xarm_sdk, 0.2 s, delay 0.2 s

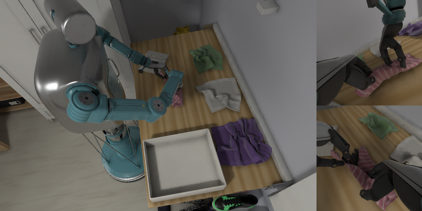R 412 88 830, -56 13 -81, 80 33 -50, 36, tips 15 21 124, 21 72 125, 4 72 125. L 392 183 852, 21 -27 -94, -98 -6 -20, 0, tips 17 -42 122, 21 -56 125, 4 -55 124. Base. Camera 305 -713 1915, 1 55 -84, 98 -18 -11
right.set_servo_cartesian([412.3, 88.3, 830.4, -148.4, -17.1, 102.2])
right.set_gripper_position(320)
right.move_thumb(15.2, 21.1, 124.3)
right.move_index(20.9, 72.2, 125.3)
right.move_middle(4.3, 72.2, 125.2)
left.set_servo_cartesian([392.5, 183.5, 852.3, -167.9, -15.9, -90.1])
left.set_gripper_position(0)
left.move_thumb(17.0, -42.2, 122.0)
left.move_index(21.3, -56.2, 125.0)
left.move_middle(4.4, -54.8, 123.9)
base.move(0.0, 0.0, 0.0)

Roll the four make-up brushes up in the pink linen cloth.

right.set_servo_cartesian([412.2, 76.4, 830.4, -148.8, -16.7, 103.5])
right.set_gripper_position(325)
right.move_thumb(15.3, 20.9, 124.3)
right.move_index(20.9, 72.8, 126.1)
right.move_middle(4.3, 72.6, 126.0)
left.set_servo_cartesian([392.4, 183.5, 852.5, -167.9, -15.9, -90.1])
left.move_thumb(16.9, -54.7, 116.9)
left.move_index(20.2, -45.9, 120.4)
left.move_middle(4.6, -51.2, 122.2)
base.move(0.1, 0.1, 0.0)
